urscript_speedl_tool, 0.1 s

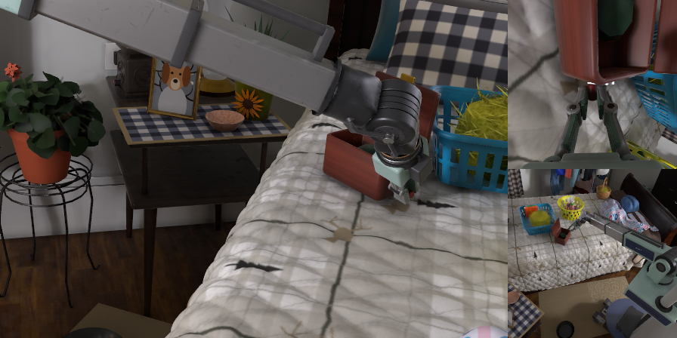R 288 492 1053, 32 76 56, 62 -62 49, 13. Base. Camera 1208, 3 41 91, 100 -8 0

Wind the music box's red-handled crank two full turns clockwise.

speedl(in_tool([-0.001, 0.000, -0.014, 0.49, -0.01, 0.12]), a=5)
rq_move(255)
set_base([0.000, 0.000, 0.00])
